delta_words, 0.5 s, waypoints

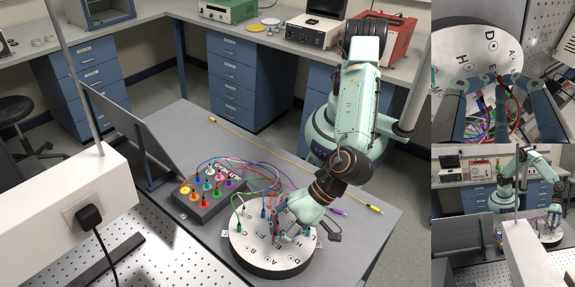R 124 682 470, -59 80 -13, -78 -60 -14, 14, tips 0 -23 146, 11 0 143, -11 0 143. Base. Camera 766, -3 63 78, 100 4 0

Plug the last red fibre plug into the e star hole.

R left 4 down 8 away 2 close 14i485498492m515499492 B499500500
